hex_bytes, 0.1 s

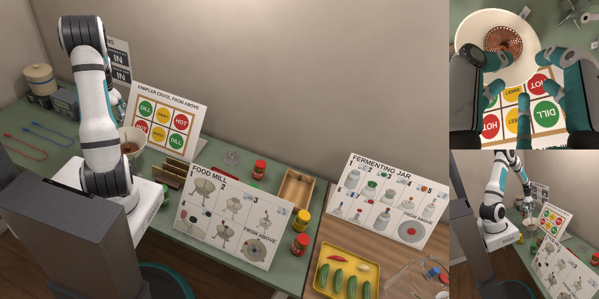R -406 878 1020, 0 100 0, 15 0 99, 54, tips 0 -35 147, 33 -11 146, 20 28 146, -21 28 146, -33 -11 147. Base. Camera 1924, 7 71 70, 100 -10 0

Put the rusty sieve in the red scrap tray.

73D7B78888048017BCA82800800800800800800800800800800800800800800800800800800
